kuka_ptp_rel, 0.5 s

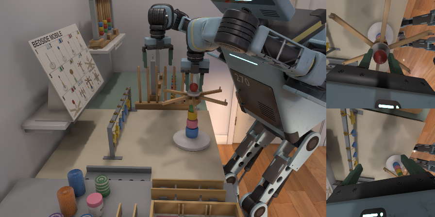R joints 148 64 -101 121 -70 97 -31, 404 -298 322, 0 0 -100, -100 3 0, 110. L joints 143 -3 -98 105 -67 75 165, 321 -94 263, 0 -1 -100, -88 48 0, 44. Torso joints 405. Base. Camera 806 801 653, -33 -84 -43, -93 36 -1

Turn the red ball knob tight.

L: PTP_REL {A1 0.06, A2 0.01, A3 -0.11, A4 -0.13, A5 0.08, A6 -0.04, A7 0.81}
L: GRIP(24.5)
